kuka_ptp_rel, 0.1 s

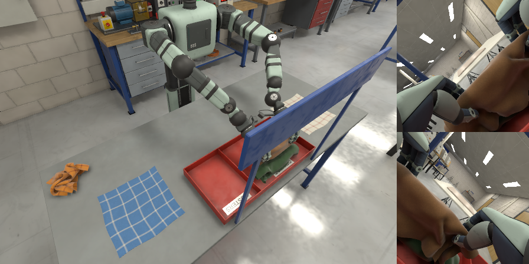R joints 89 9 44 59 10 30 -35, 722 -77 95, 42 11 -90, 91 1 42, 2, tips 11 27 105, 15 41 105, 3 42 106, -11 39 103. L joints 80 17 67 61 9 35 -57, 719 80 94, 42 -11 -90, -91 -2 -42, 18, tips 13 -14 105, 19 -44 106, 2 -44 108, -11 -39 102. Torso joints 839. Base. Camera 980 -589 770, -57 39 -72, 57 82 -1

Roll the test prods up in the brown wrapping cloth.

R: PTP_REL {A1 0.18, A2 0.43, A3 -0.24, A4 1.67, A5 -0.19, A6 1.25, A7 0.17}
R: GRIP(0.2)
L: PTP_REL {A1 0.05, A2 0.86, A3 -0.45, A4 2.04, A5 -0.46, A6 1.24, A7 0.13}
L: GRIP(3.1)
